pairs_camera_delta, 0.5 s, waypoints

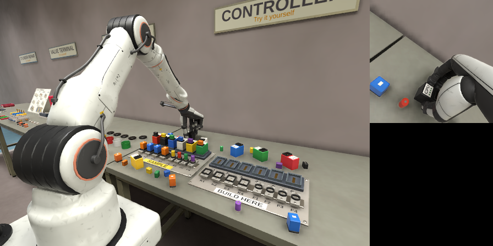R 29 73 1081, 4 96 28, 57 -25 78, 29, tips 21 40 177, 34 90 178, 9 90 178, -14 57 89, -30 56 80. Base. Camera 1150, -4 -96 -28

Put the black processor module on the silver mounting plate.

position x=+19 y=-51 z=-62 rotation rx=+0.6 ry=+11.4 rz=+3.3 grip=-15 thumb thumb_x=+3 thumb_y=+31 thumb_z=-10 index index_x=-3 index_y=-17 index_z=-5 middle middle_x=-1 middle_y=-14 middle_z=-6 ring ring_x=-1 ring_y=+2 ring_z=-8 little little_x=+0 little_y=+2 little_z=-6 | base forward=+0 left=+0 turn_left=+0.0
